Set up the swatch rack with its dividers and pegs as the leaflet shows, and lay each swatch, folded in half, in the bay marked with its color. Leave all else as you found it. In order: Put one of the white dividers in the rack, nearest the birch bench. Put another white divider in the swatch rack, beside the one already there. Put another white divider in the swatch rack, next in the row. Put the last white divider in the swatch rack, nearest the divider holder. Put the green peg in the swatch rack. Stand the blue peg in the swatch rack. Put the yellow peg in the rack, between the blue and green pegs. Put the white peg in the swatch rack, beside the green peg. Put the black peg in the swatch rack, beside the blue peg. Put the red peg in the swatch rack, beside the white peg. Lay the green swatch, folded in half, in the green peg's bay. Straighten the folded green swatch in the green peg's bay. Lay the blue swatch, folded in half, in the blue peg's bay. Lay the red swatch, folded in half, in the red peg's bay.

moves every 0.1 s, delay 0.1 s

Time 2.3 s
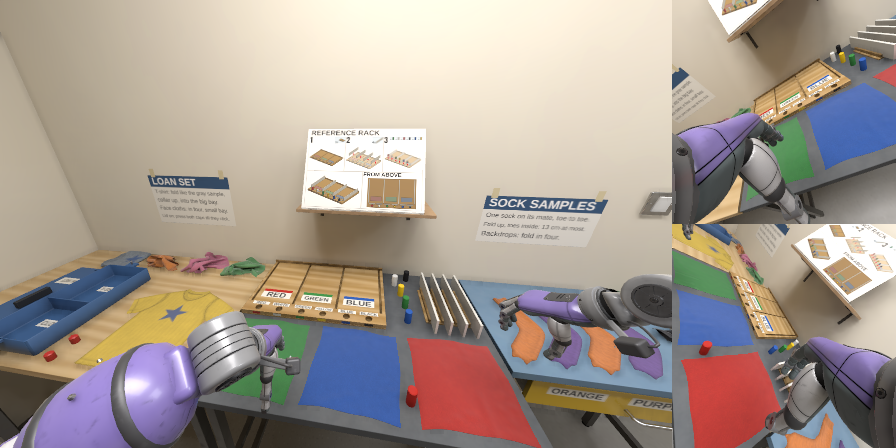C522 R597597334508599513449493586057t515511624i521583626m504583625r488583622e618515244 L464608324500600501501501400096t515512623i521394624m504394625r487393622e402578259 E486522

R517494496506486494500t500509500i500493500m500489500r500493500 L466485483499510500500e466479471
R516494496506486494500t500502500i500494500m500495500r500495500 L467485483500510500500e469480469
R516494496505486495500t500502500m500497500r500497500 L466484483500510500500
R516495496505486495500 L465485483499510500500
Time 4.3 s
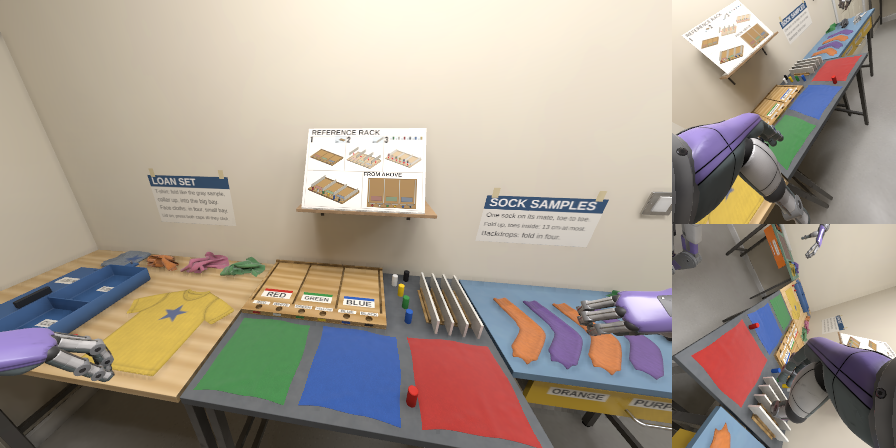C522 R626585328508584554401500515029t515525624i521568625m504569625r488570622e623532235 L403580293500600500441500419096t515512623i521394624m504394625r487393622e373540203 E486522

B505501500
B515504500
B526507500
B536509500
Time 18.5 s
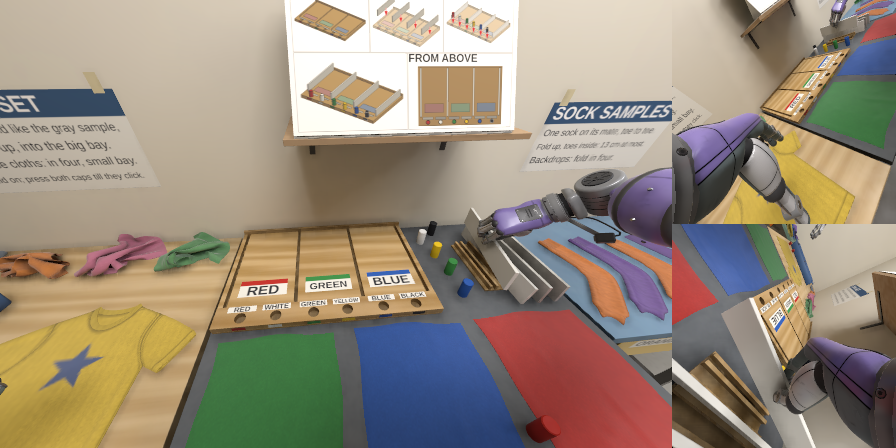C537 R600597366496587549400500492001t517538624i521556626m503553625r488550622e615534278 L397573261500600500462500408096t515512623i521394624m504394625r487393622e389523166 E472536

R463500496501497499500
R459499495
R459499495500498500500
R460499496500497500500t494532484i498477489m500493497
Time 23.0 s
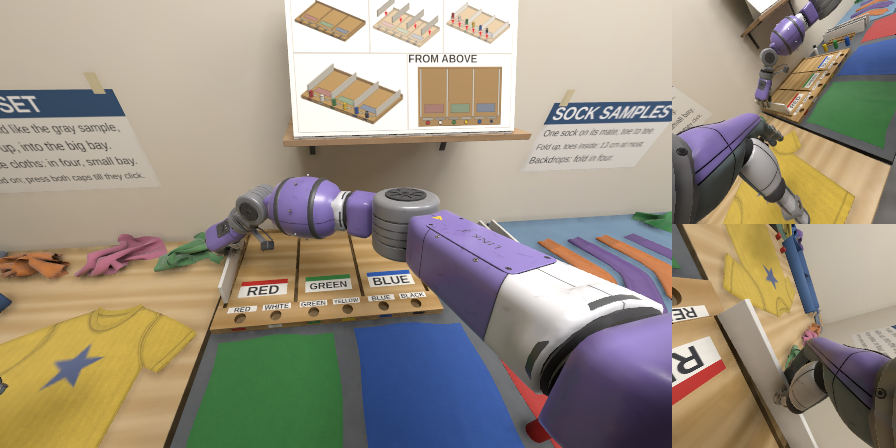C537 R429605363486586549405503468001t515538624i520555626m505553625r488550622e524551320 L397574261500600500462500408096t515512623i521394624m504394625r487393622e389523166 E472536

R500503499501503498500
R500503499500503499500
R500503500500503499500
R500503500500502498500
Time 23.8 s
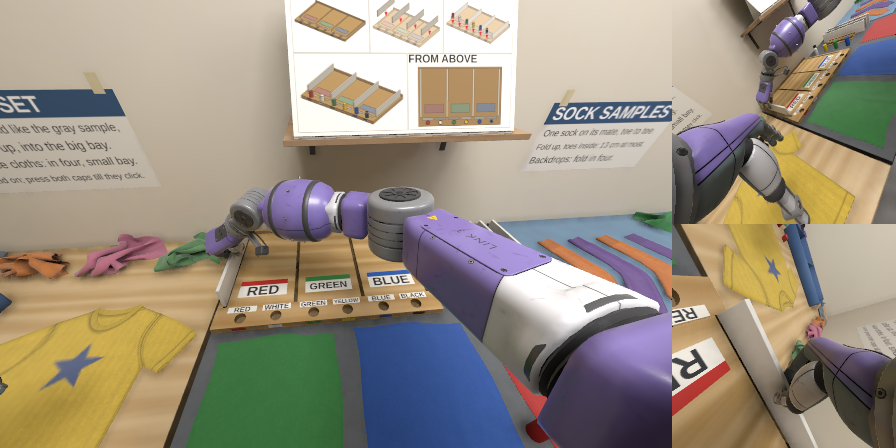C537 R429608363493586551404507475001t515538624i520555626m505553625r488550622e522550320 L397574261500600500462500408096t515512623i521394624m504394625r487393622e389523166 E472536

hold
hold
hold
R500501500
hold
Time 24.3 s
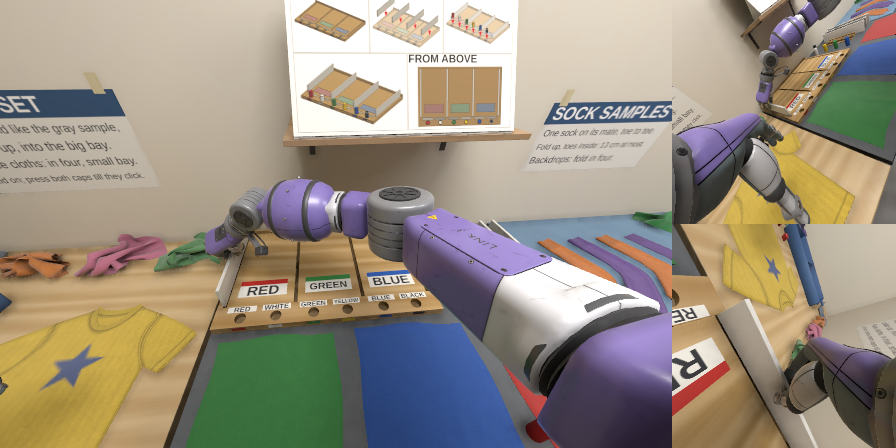C537 R429607363493586551404507475001t515538624i520555626m505553625r488550622e522550320 L397574261500600500462500408096t515512623i521394624m504394625r487393622e389523166 E472536

R500502500500500501500
R500502501
R500502501
R500502500
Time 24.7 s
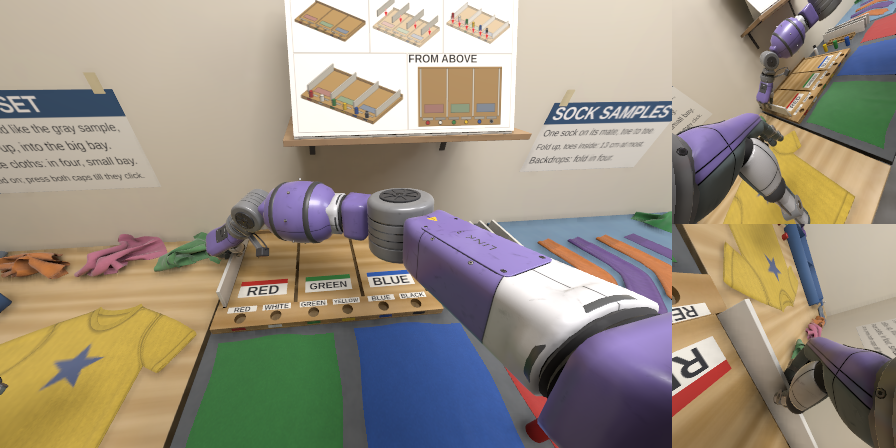C537 R429608363493586551404507475001t515538624i520555626m505553625r488550622e522551320 L397574261500600500462500408096t515512623i521394624m504394625r487393622e389523166 E472536

R500503499
R500503499
R500502500
R500502500
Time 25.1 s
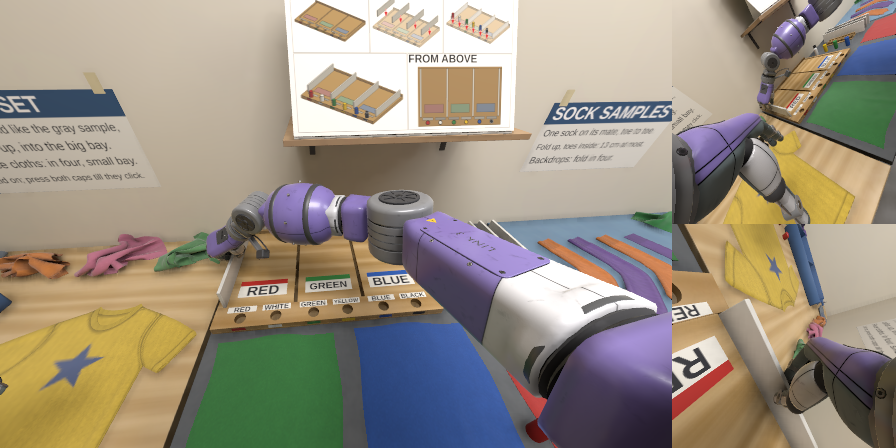C537 R429610363492586551403507475001t515538624i520555626m505553625r488550622e522551319 L397574261500600500462500408096t515512623i521394624m504394625r487393622e389523166 E472536

R500502500
R500503500
R500502500
R500502500
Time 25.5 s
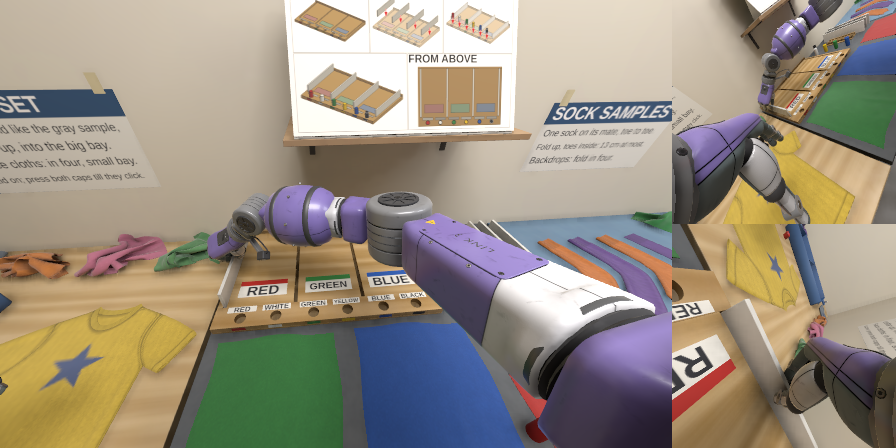C537 R429611363493586551404507475001t515538624i520555626m505553625r488550622e522552319 L397574261500600500462500408096t515512623i521394624m504394625r487393622e389523166 E472536

R500502500
Rt493531484i499477489
hold
hold
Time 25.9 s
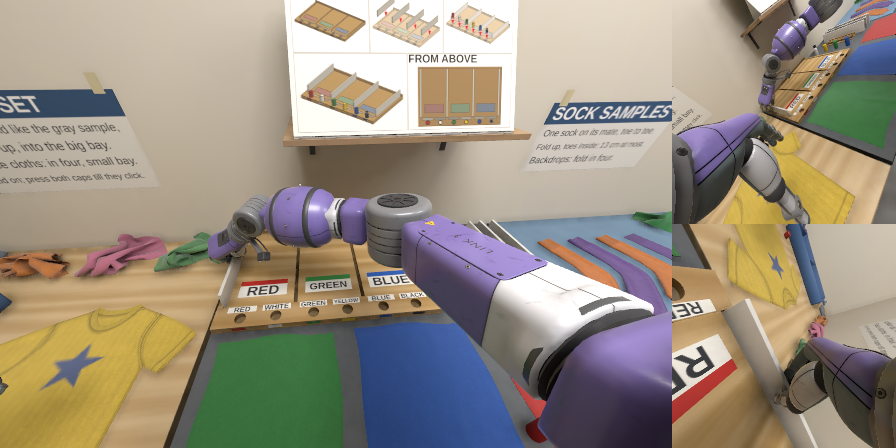C537 R429611363492586551403507475002t516538624i521555626m505553625r488550622e522552319 L397574261500600500462500408096t515512623i521394624m504394625r487393622e389523166 E472536

Ri498479490
R500501500
hold
R500501499i500476488r501493496
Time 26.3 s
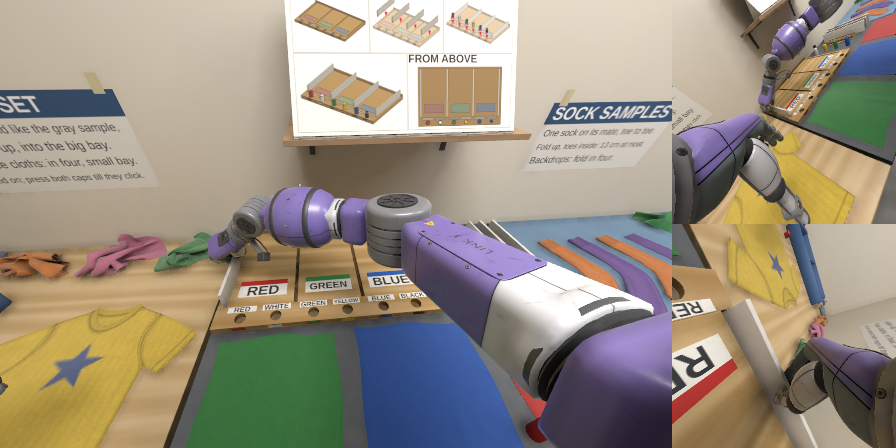C537 R429612363493586551403507475002t515538624i519555626m505554626r488550622e522552319 L397574261500600500462500408096t515512623i521394624m504394625r487393622e389523166 E472536

R500501499
R500502500
R500502500i499478489
R500503500
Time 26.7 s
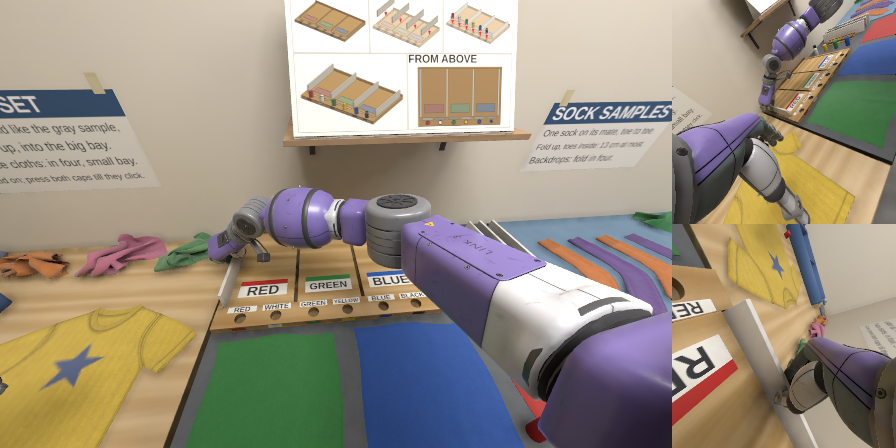C537 R429612363492586551403506475002t515537624i520555626m505553625r488550622e522553319 L397574261500600500462500408096t515512623i521394624m504394625r487393622e389523167 E472536

hold
R501504500i498479490r501494497
R501505500
hold
R501506500
hold
R501507500
Rt495531485
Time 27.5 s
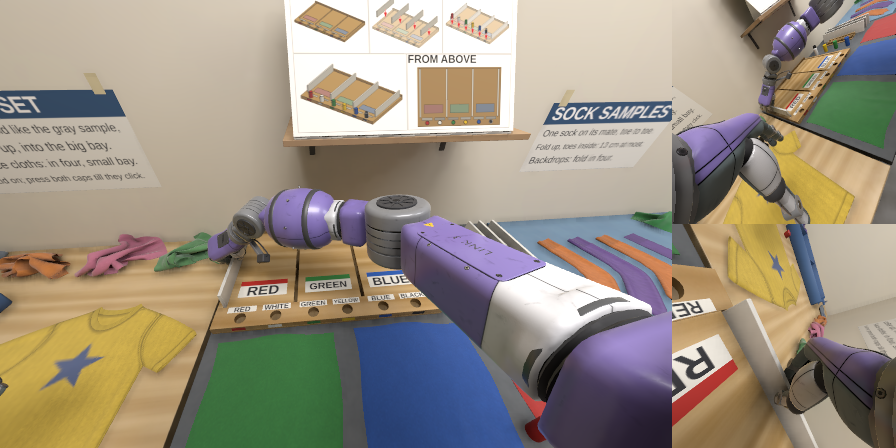C536 R428607364492585551404506474002t514537624i521555626m505553625r488551622e521548321 L396569262500600500462500407096t515512623i521394624m504394625r487393622e389518167 E472536

R501507500499500499500
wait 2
R501508500
R501509500
R501510500
R501511500
hold
R502512501t497531484
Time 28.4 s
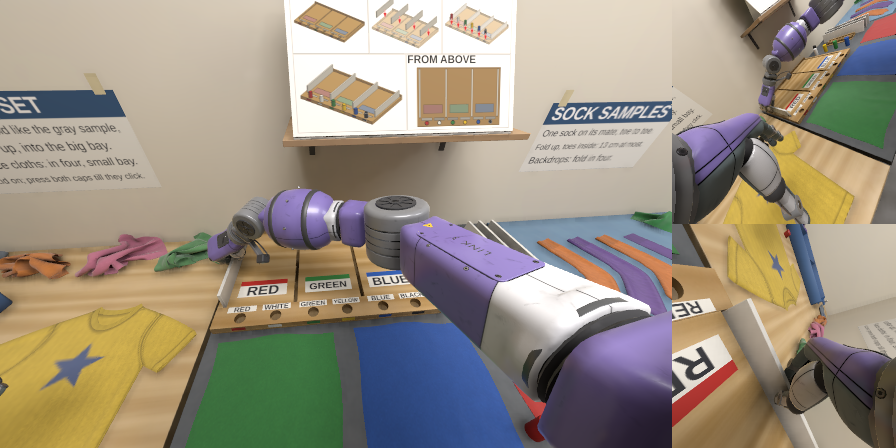C536 R428610361491585551404506474002t514537624i521555626m505553625r487551622e521552318 L398572259500600500463500407096t515512623i521394624m504394625r487393622e392521164 E472536

R502513501
R502514501t505534483i498478490m500491495r501495498
hold
R502514500
hold
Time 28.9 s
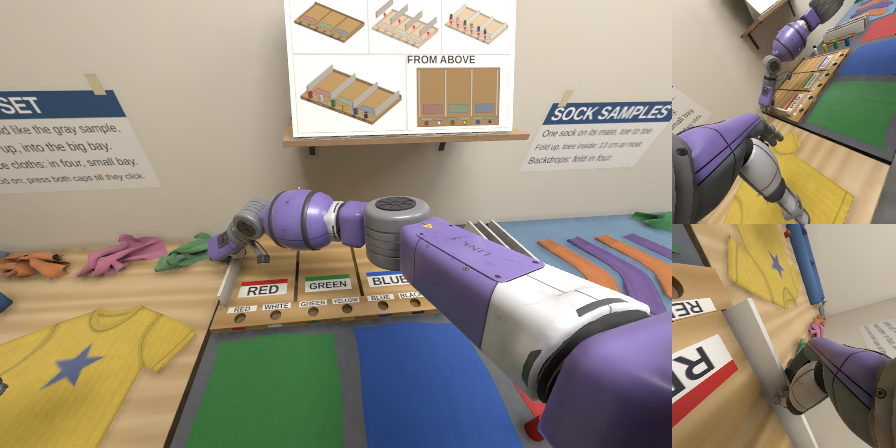C536 R428611361491585552404506473001t515537624i521554626m505553625r488551622e521552319 L398572259500600500463500407096t515512623i521394624m504394625r487393622e392522164 E472536

hold
R502512500
R502510501
R502507500
R501505500
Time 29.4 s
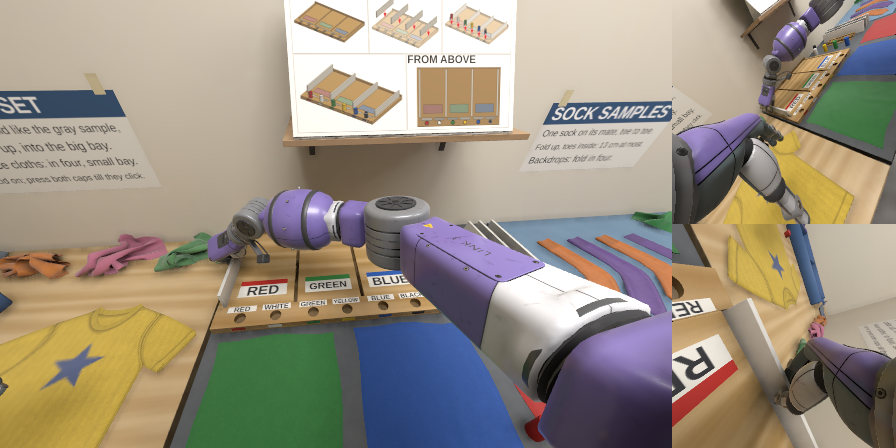C536 R428610361491585551404506473001t515537624i521554626m505553625r488550622e521552318 L398572259500600500463500407096t515512623i521394624m504394625r487393622e392521164 E472536

R501503500
R501500500e500496501
R501498500e501495502
R500497500
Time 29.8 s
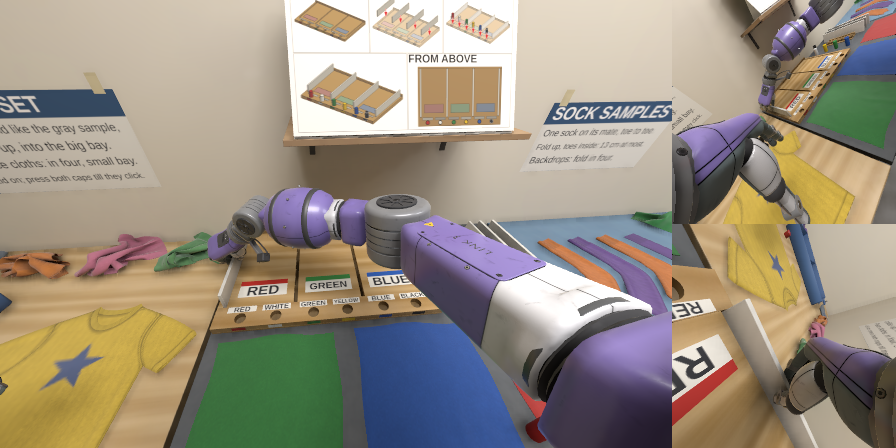C537 R429612363493586551403507475001t516537624i521555626m505553625r488550622e522552319 L397574261500600500462500408096t515512623i521394624m504394625r487393622e389523167 E472536

R500496500
hold
hold
hold
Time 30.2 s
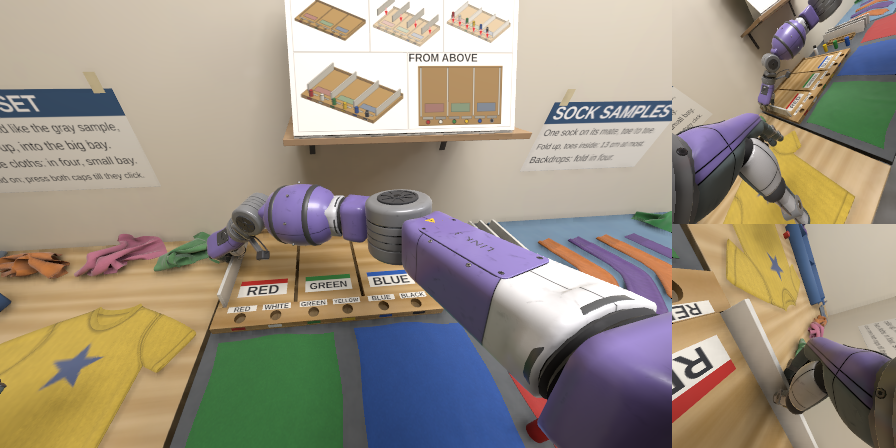C537 R429610363493586551403507475001t516537624i521555626m505553625r488550622e522551319 L397573261500600500462500408096t515512623i521394624m504394625r487393622e389523166 E472536

hold
R500498500
R500496500
R500494500
R500495500
R500495500
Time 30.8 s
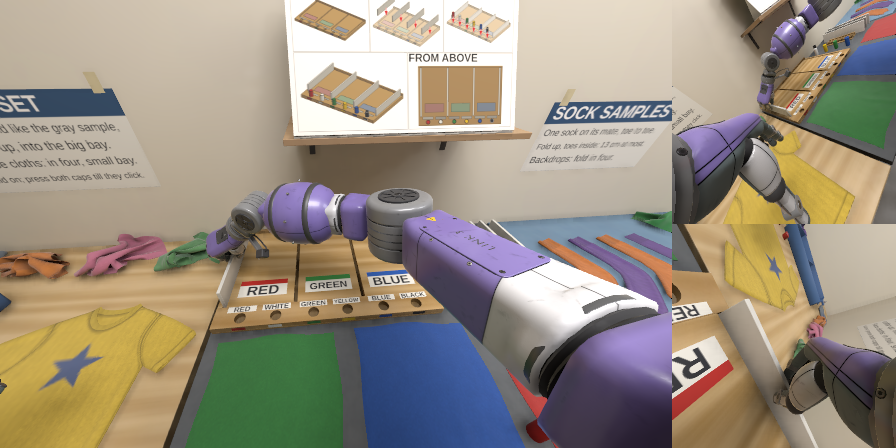C537 R429609363493586551403507475001t516537624i521555626m505553625r488550622e522550320 L397573261500600500462500408096t515512623i521394624m504394625r487393622e389523166 E472536

R500495500
hold
hold
Rt502533484m500491495
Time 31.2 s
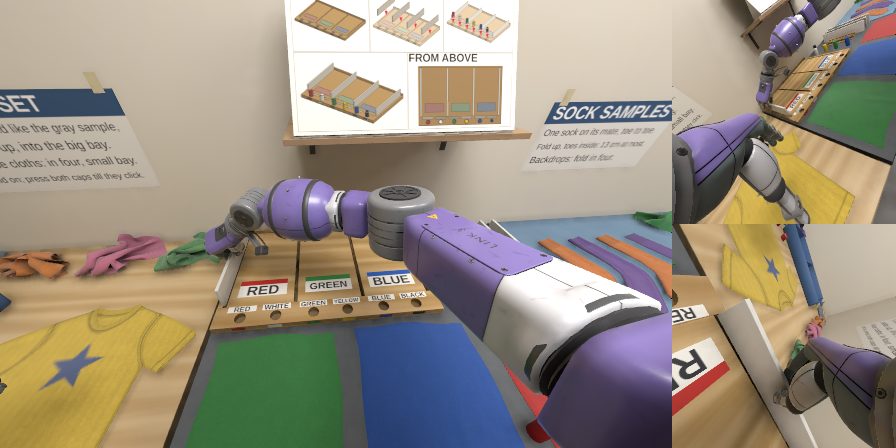C537 R429607363493586551403507475001t516537624i521555626m505553625r488550622e522550320 L397573261500600500462500408096t515512623i521394624m504394625r487393622e389523166 E472536

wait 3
R500500500500500501500
hold
R501501500499499501500
R501502500
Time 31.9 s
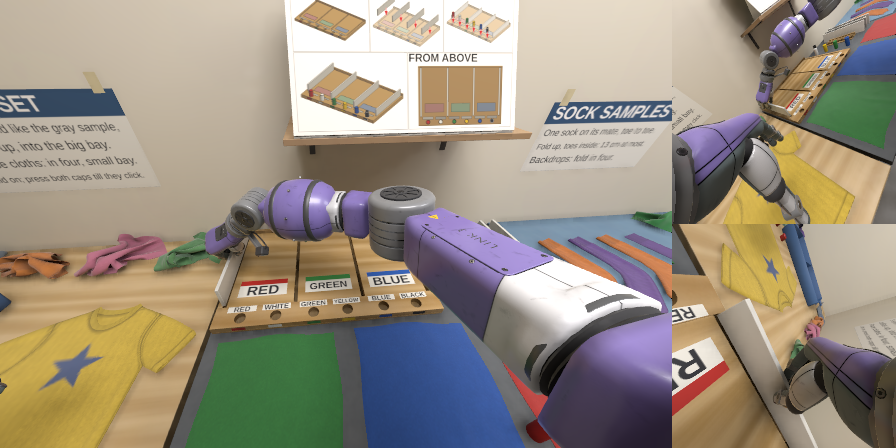C537 R429607363492586550403506475001t516537624i521555626m504553625r488550622e523550320 L397573261500600500462500408096t515512623i521394624m504394625r487393622e389523166 E472536

R501503501500500501500
R500504500
R500504500t501533484i498477489
R500504500
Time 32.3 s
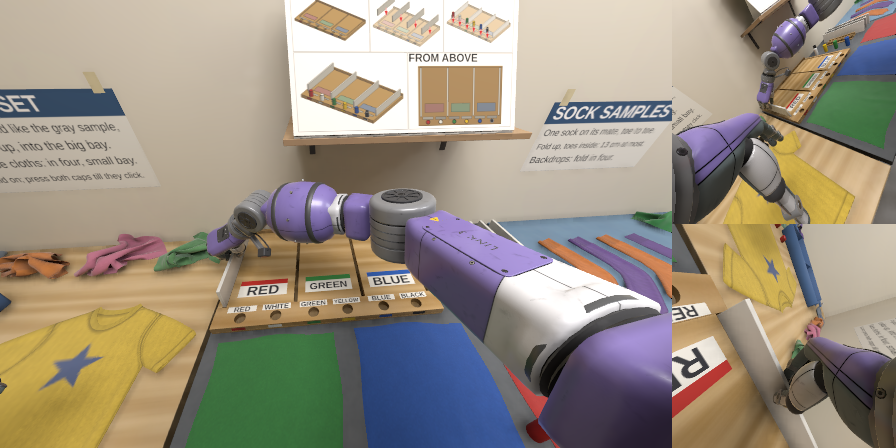C537 R429609363491586550404504474001t516537624i521555626m504553625r488550622e523551320 L397573261500600500462500408096t515512623i521394624m504394625r487393622e389523166 E472536

R500503500
R500503500
R500503500
R500504500
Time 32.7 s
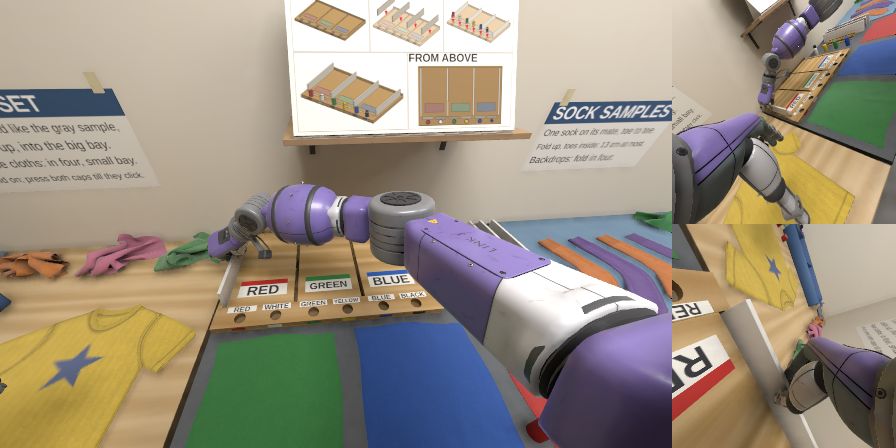C537 R429610363491586550404505474001t516538624i520555626m504553625r488550622e523552320 L397573261500600500462500408096t515512623i521394624m504394625r487393622e389523166 E472536

R500504500
R499503499
R499502499
R500501500
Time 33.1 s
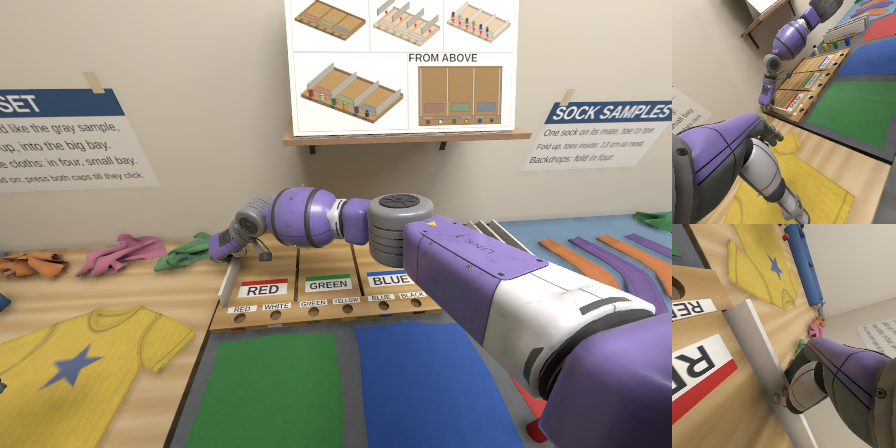C537 R429612363490586550404504474001t516538624i520555626m504553625r488550622e523553319 L397573261500600500462500408096t515512623i521394624m504394625r487393622e389523166 E472536

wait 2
R500502500
R500503500t500533484
R500504500
R500506500
